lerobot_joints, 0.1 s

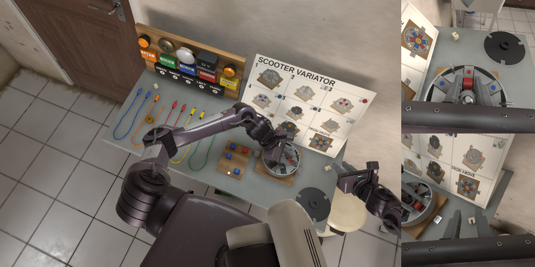R joints 79 71 -112 110 -11 -5 -103, 537 -206 117, 57 49 -66, 65 -76 0, 25. L joints 37 25 -51 83 -60 -12 -148, 495 -46 62, 8 -70 -71, -99 -12 0, 24. Torso joints 794. Base. Camera 28 48 1093, 35 22 -91, 50 -86 -1
{"right_j1.pos": 79.3, "right_j2.pos": 71.4, "right_j3.pos": -112.2, "right_j4.pos": 109.7, "right_j5.pos": -11.0, "right_j6.pos": -5.3, "right_j7.pos": -103.5, "right_grip.pos": 23, "left_j1.pos": 37.1, "left_j2.pos": 24.9, "left_j3.pos": -50.8, "left_j4.pos": 83.1, "left_j5.pos": -59.5, "left_j6.pos": -11.8, "left_j7.pos": -148.5, "left_grip.pos": 22, "t1.pos": 794.1, "forward.pos": 0.0, "left.pos": 0.0, "turn_left.pos": 0.0}

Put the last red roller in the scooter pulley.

{"right_j1.pos": 79.3, "right_j2.pos": 71.4, "right_j3.pos": -112.2, "right_j4.pos": 109.7, "right_j5.pos": -11.0, "right_j6.pos": -5.3, "right_j7.pos": -103.5, "right_grip.pos": 23, "left_j1.pos": 37.3, "left_j2.pos": 25.1, "left_j3.pos": -50.6, "left_j4.pos": 83.7, "left_j5.pos": -60.0, "left_j6.pos": -11.9, "left_j7.pos": -147.9, "left_grip.pos": 22, "t1.pos": 794.2, "forward.pos": 0.0, "left.pos": 0.0, "turn_left.pos": 0.0}
